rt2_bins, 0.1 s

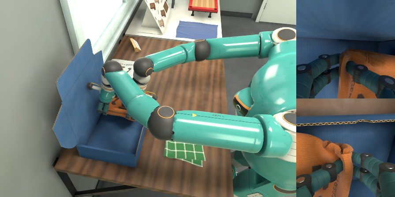R 563 135 111, 15 20 -97, -21 96 16, 3, tips 0 -9 142, 12 11 146, -12 10 146. L 685 149 112, 27 1 -96, 17 -98 4, 2, tips 0 7 142, 12 -12 146, -12 -11 145. Base. Camera 290 670 825, 24 -65 -72, -93 -36 1

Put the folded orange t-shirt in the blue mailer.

0 128 130 127 129 126 129 255 128 128 128 128 128 128 128 128 128 128 131 126 128 128 130 255 128 128 128 128 128 128 128 128 128 128 128 128
